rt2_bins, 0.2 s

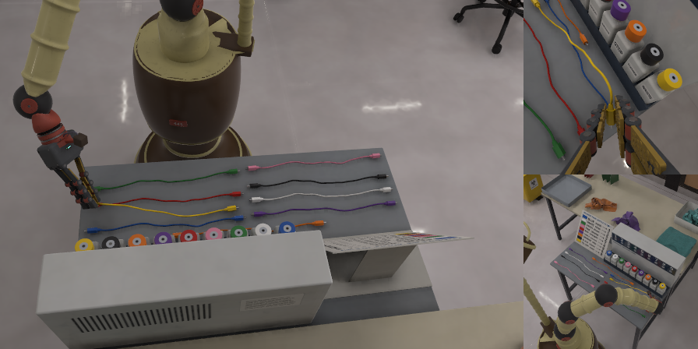R 641 -126 830, 39 43 -82, 92 -26 30, 14. Base. Camera 1243 291 1904, -57 1 -82, -10 99 8

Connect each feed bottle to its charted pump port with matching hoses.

0 130 128 141 163 110 99 255 128 128 128
